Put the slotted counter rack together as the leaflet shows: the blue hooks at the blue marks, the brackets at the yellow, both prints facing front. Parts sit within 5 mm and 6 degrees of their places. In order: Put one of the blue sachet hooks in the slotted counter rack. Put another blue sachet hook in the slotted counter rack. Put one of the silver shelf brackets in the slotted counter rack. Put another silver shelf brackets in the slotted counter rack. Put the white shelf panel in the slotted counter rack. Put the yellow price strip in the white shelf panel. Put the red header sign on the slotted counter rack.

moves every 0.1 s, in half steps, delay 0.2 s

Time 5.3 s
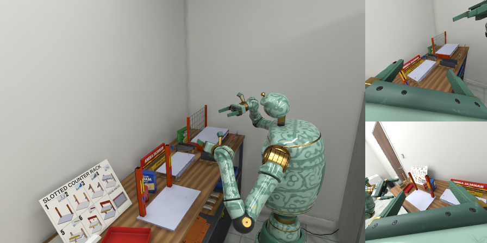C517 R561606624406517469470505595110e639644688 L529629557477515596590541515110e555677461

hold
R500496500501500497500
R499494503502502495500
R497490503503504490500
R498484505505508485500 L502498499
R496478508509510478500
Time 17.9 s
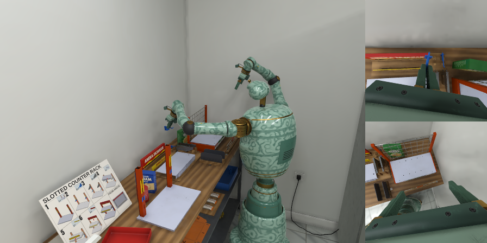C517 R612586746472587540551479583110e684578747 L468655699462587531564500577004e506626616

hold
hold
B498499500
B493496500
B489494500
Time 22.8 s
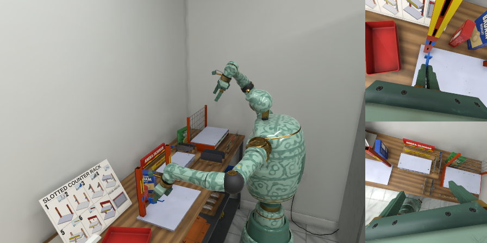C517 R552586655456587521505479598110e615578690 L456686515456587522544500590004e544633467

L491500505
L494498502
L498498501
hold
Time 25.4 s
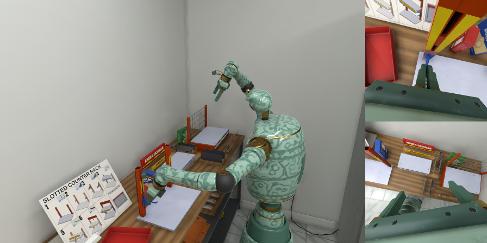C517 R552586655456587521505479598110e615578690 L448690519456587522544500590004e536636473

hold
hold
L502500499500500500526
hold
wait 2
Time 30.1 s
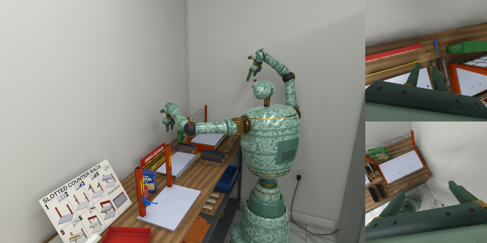C517 R640571752481587545568479571110e707569727 L472661707491593535581486558030e509629626

B507493486
hold
hold
hold
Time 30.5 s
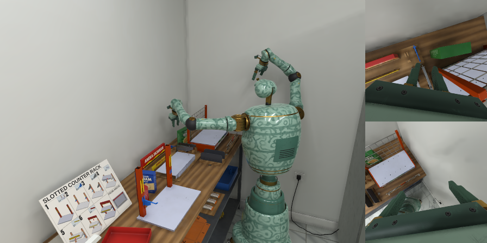C517 R654571759484587546573479565110e718569729 L482660729494593536585486551030e511629645

hold
hold
L499510498502504499500
L499522496504508499500
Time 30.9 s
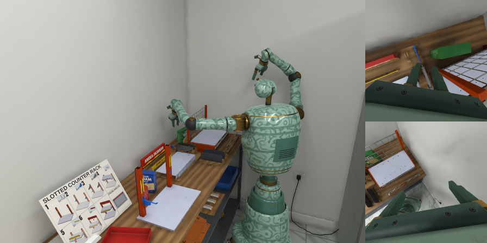C517 R653571759485587546573479564110e718569729 L482661729494593536585486551030e511629645

L499532496509518495500
L499540498516530492500
L500546500526534491500
L500544500536530489500
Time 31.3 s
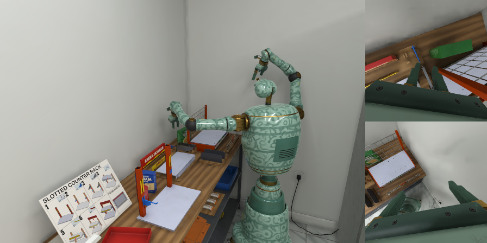C517 R653571759484587546573479565110e718569729 L481665728498592539588483544030e511631643

L499534503543518491500
L493524505549506493500
L489516504548492498500
L486512503546480503500
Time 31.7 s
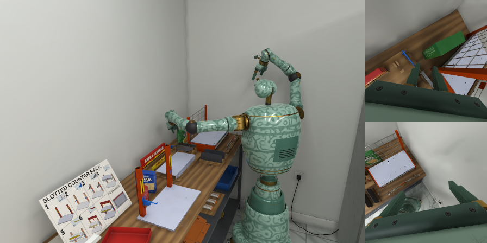C517 R653571759484587546573479565110e718569729 L481674729514579560593469518030e512633635

L484510502541472507500
L479508501535466509500
L477508502529460511500
L477508500523454511500
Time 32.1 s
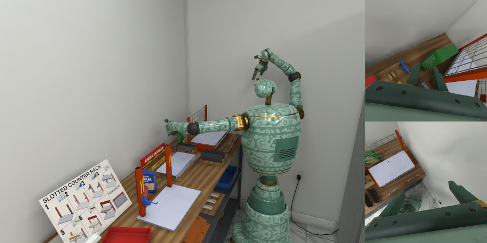C517 R653571759484587546573479565110e718569729 L478677730505555583592465518030e514631626

L478510497516452509500
L480510498510454509500
L480512498505452507500
L480516497497448503500
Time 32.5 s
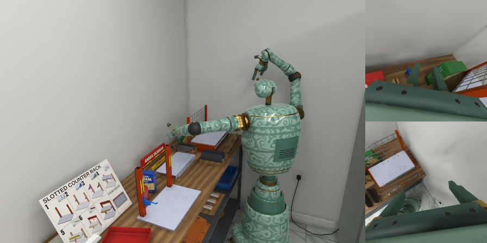C517 R653571759484587546573479565110e718569729 L473679731473539588585467541030e515630622

L484520497487448498500
L489526498480450492500
L496530499472458487500
L503530501465466479500
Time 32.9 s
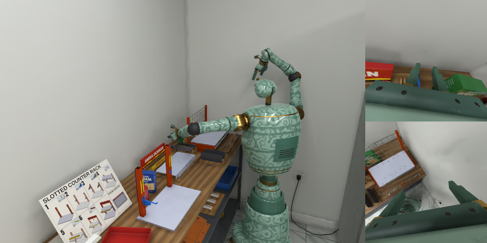C517 R653571759485587546573479564110e718569729 L468683730442540571565470570030e514632626

L510530505460476472500e495538559
L517530511459486468500
L522530514461498467500
L521522518465506468500
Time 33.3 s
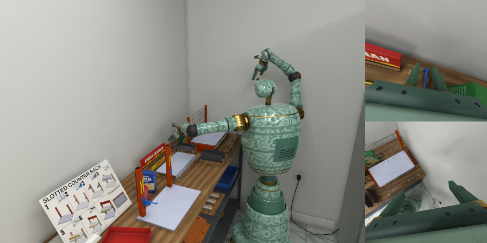C517 R653571759485587546573479564110e718569729 L468689730434563542541483590030e512639637

L518522515474510473500
L513522512481510483500
L505518509490506491500
L501514504
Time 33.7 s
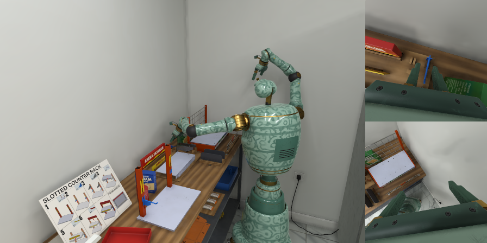C517 R653571759484587546573479564110e718569729 L472696733452585524541498591030e512644650

L500508500
L497506499
hold
hold
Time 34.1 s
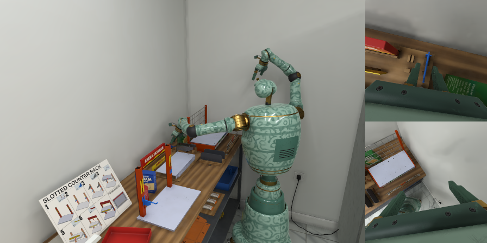C517 R653571759484587546573479565110e718569729 L472699734456587521543500590030e513646653

hold
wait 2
L499508503503500501500
L496520506
L494532506502500499500
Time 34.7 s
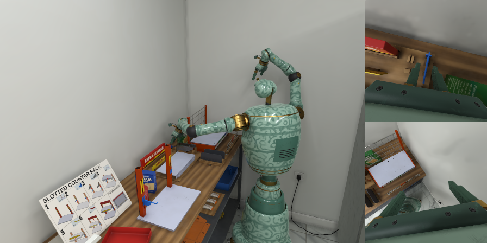C517 R653571759484587546573479565110e718569729 L472700734456587521543500590030e513646653

L494540506504502499500
L495536504
L494524502
L498512501
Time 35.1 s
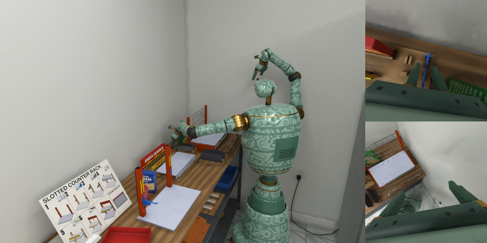C517 R653571759484587546573479565110e718569729 L471706736456587523544498590030e514649654

L500504500
hold
hold
L502498499500500500470
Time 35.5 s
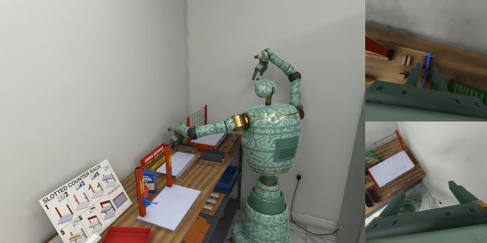C517 R653571759484587546573479565110e718569729 L470710736456587524544497590030e514650655

hold
hold
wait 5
L500488500
L500474500
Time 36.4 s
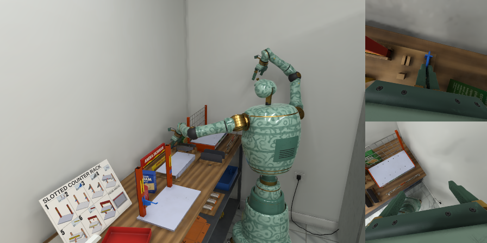C517 R653571759484587546573479565110e718569729 L470710736457587524544497590004e514650655

L501452497
L502434493500502500500
L507422476500506500500
L512422457500512500500
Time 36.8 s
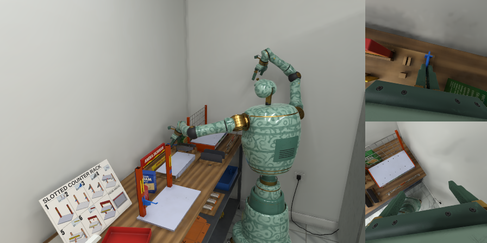C517 R653571759485587546573479565110e718569729 L470704736456587524544498590004e514648654

L524430436498520501500
L534446422497526499500
L544462414499530498500
L549476411497532499500
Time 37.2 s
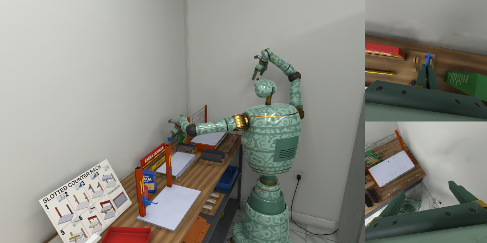C517 R653571759484587546573479565110e718569729 L473688728458586527552498585004e512640642

L550490408497534497500
L548500409497534497500e541436405
L536508415497530499500
L523512428499524498500
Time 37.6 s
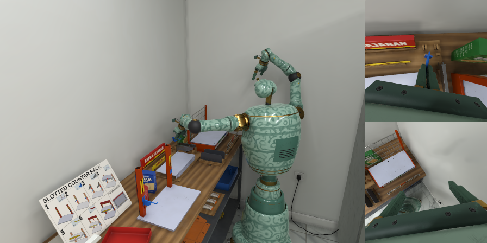C517 R653571759484587546573479565110e718569729 L483683709465587535570500571004e516624620

L509512448499516498500
L501508468499510498500
L497504484
hold
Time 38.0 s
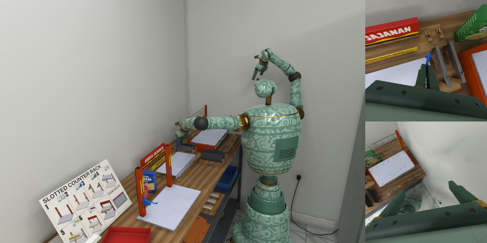C517 R653571758484587546573479565110e718569729 L489685694472587540582500557004e524615606

hold
hold
B499500503
B497500513
B495501527
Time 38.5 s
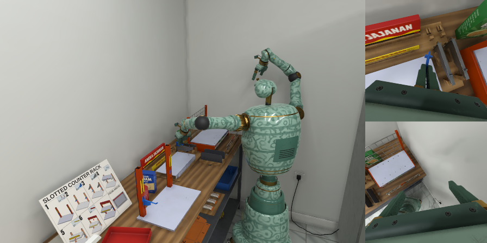C517 R653571759484587546573479565110e718569729 L488685692473587540583500556004e525615605

B492502541
B489503552
B487503562
B485502569
